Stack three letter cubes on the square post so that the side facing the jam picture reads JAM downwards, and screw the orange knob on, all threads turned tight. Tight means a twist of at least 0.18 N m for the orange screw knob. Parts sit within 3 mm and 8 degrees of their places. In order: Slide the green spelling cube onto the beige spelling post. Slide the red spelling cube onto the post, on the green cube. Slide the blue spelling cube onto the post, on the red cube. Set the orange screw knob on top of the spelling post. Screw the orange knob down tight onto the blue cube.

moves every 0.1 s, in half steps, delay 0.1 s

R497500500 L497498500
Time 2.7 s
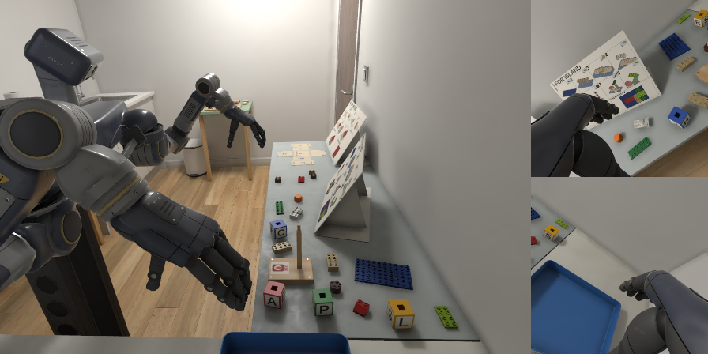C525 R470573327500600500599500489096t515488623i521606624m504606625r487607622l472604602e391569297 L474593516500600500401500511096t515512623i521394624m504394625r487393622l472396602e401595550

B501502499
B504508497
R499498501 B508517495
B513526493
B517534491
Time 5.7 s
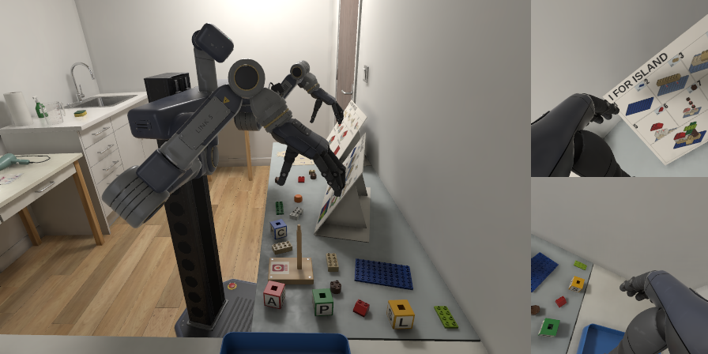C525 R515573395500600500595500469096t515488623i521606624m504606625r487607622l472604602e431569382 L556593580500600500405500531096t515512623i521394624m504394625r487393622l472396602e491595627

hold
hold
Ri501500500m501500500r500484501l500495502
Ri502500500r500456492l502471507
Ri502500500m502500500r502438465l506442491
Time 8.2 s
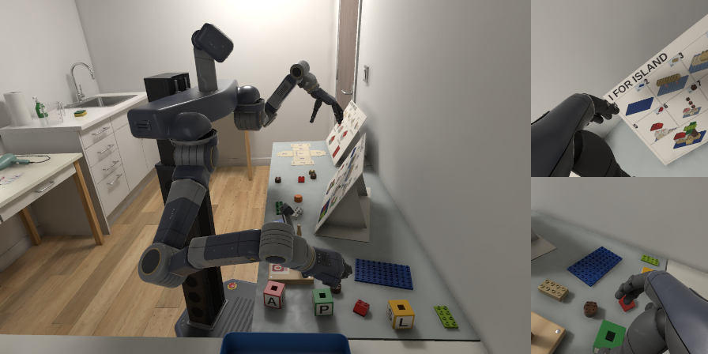C525 R525645405499590544600500501068t515505625i523588626m506588625r490540566l479539559e429625398 L556593579500600500405500531096t515512623i521394624m504394625r487393622l472396602e491595627

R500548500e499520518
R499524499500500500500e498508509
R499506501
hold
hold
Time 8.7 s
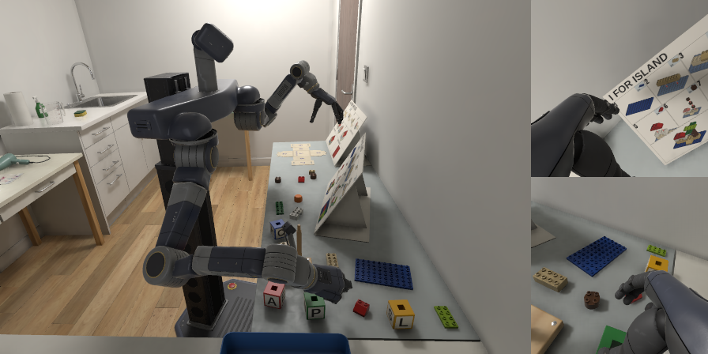C525 R525654405499589545600500502068t515505624i523588626m506588625r490540566l479539559e429630402 L556593579500600500405500531096t515512623i521394624m504394625r487393622l472396602e491595627

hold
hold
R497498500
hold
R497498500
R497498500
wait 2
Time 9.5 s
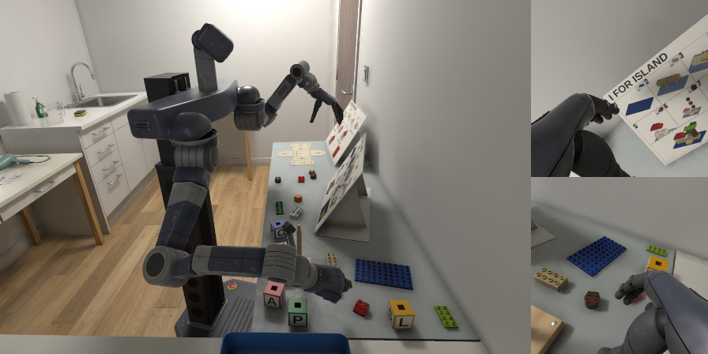C525 R525654405499589545600500502068t515505624i523588626m506588625r490540566l479539559e429630402 L556593579500600500405500531096t515512623i521394624m504394625r487393622l472396602e491595627

R496498499501492499500
R491500498501480499500
R487500493500468500500
R486500492500458500500
R481500491499448499500
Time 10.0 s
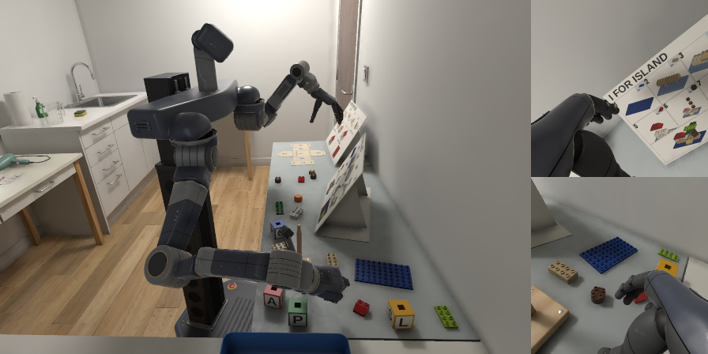C525 R523654404491589545598500520068t515505624i523588626m506588625r490540566l479539559e432628400 L556593579500600500405500531096t515512623i521394624m504394625r487393622l472396602e491595627

R478500491499442499500
R478498491500440500500e550460467
R479500494500440500500e553460470
R479500494500440500500e554462477
R477500492500440500500e554466482
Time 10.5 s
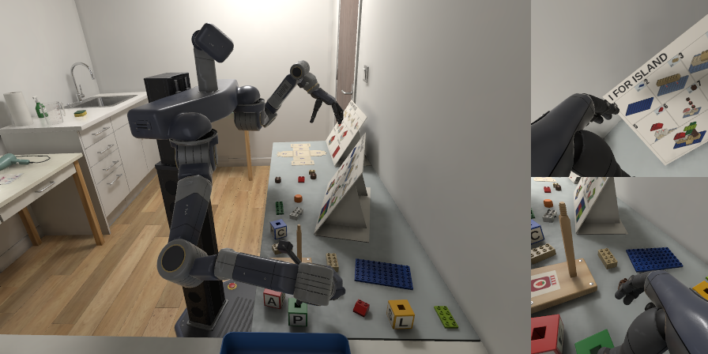C525 R517654401469589533573500569068t515505624i523588626m506588625r490540566l479539559e443618392 L556593579500600500405500531096t515512623i521394624m504394625r487393622l472396602e491595627

R477500492500438500500e550458481
R476500494499440501500e546446477
R479498494499446501500e537440480
R480500495500452500500e535448486
R484500496500464500500e525458491
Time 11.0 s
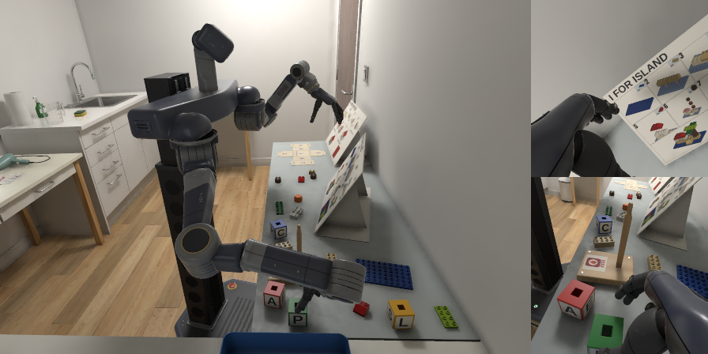C525 R511654398456589512526500597068t515505624i523588626m506588625r490540566l479539559e456606386 L556593579500600500405500531096t515512623i521394624m504394625r487393622l472396602e491595627

R489500498500476500500e517468494
R493500499500488500500e511482497
hold
hold
hold
R497510500t500505500i500496500m500495500
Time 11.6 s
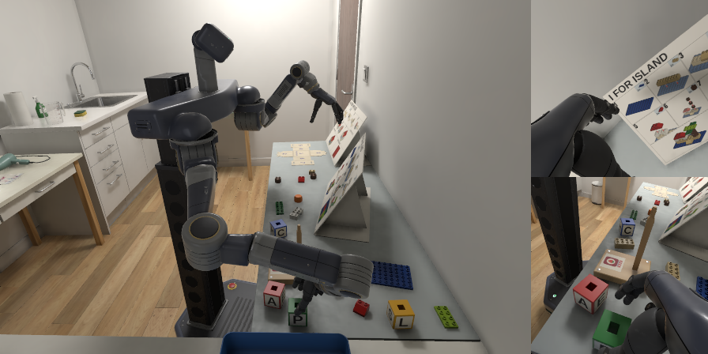C525 R509654398455589505510500599068t515505624i523588626m506588625r490540566l479539559e460599384 L556593579500600500405500531096t515512623i521394624m504394625r487393622l472396602e491595627

R497522500
R497532500i500496500
R499536499t500504500i500499500
R499532499t500510499i500495499m500495499r500500497l500501498
R497524500t500503500i500498500m500498500r500500499l501500500
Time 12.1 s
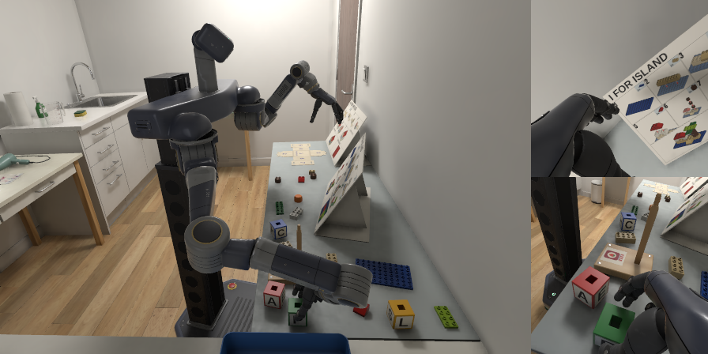C525 R509661398455589505511500599059t515510625i523584626m506583625r490540566l479539559e461602386 L556593579500600500405500531096t515512623i521394624m504394625r487393622l472396602e491595627

R497512500t500513499i500492500m500492499r500500498l500500499
Rt500503500i500495500m500496500r500500501l500500501
Rt500503500i500495500m500496500r500500501l500500501
Rt500507499r500500501
Rt501521496i499491499m500491498r500500498l501500498
Rt503533490i499485497m500485496r500500497
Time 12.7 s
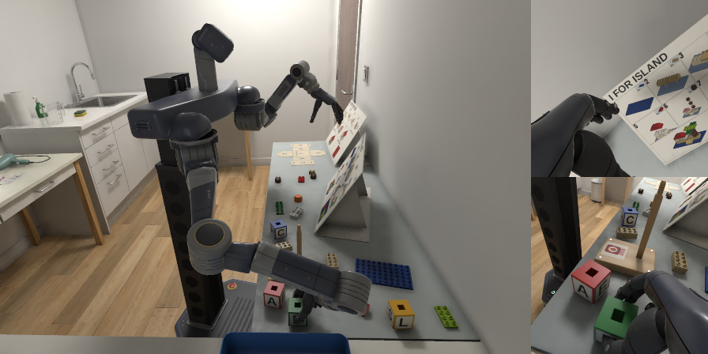C525 R508664398455589505511500599045t515518624i524578626m506578625r490540566l479539559e461603386 L556593579500600500405500531096t515512623i521394624m504394625r487393622l472396602e491595627

Rt503533490i499484497m500484495r500500497
R499496501t503533489i499481496m500482494r500500497l501500497
R499488501t503532490m499482495r500500497
R497478500t503531490i498482496m499483495
R497462500t503529492i498484497m499484496r500500497l500500498e498474490
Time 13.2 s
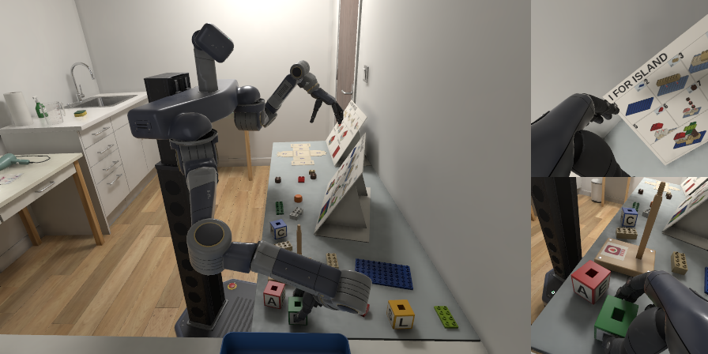C525 R509663398455589505511500599042t515520624i524577625m507577625r490540561l479539555e461603386 L556593579500600500405500531096t515512623i521394624m504394625r487393622l472396602e491595627

R499450499t502527492i498486497m500486496l500500498e494466489
R499456499t502525494i499487498m500487497r500501497l500500498e498468490
R499470501t502523494i499488498m500488497l500501498e501474493
R499486501t502522495e500484497
Rt502521495i499489498m499489497r500501499l500501499
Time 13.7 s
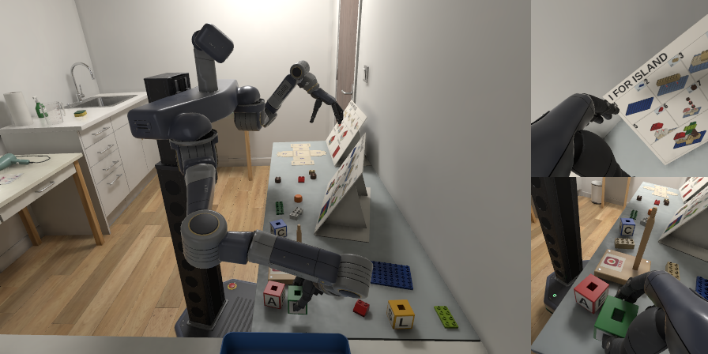C525 R509653397455589505511500599043t515520624i524577625m506577625r490541558l479540552e460596384 L556593579500600500405500531096t515512623i521394624m504394625r487393622l472396602e491595627

Rl500501499
hold
R499498501t502525494i499487498m500487497r499501499l500501499
R499492501t502527493i499486498l500501500e501494501 L499492501e501494499
R497480500r499502499e501482501 L499482501e503482500
R497468500e503470500 L497470500e500470500
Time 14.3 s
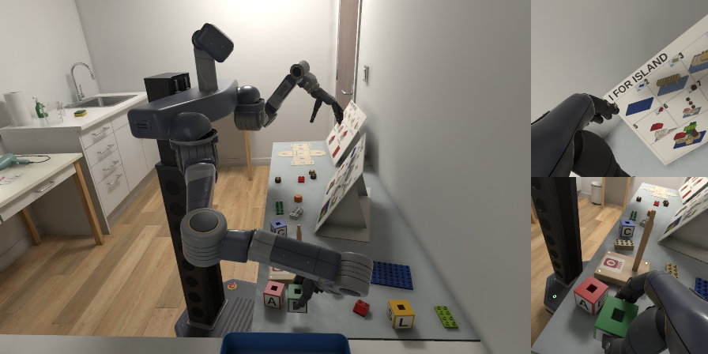C525 R509652398455589505511500599043t515520624i524577625m506577625r490542556l478542551e460595384 L556592579500600500405500531096t515512623i521394624m504394625r487393622l472396602e491594627

R497458500t502526493e503460500 L497458500e501458501
R499448501e501454499 L497448500e506450500
R499450501t502525494i499487498e500456500 L497450500e506454500
R500454500e501458501 L497454500e503456500
R497458500e501460501 L499458501e503458500
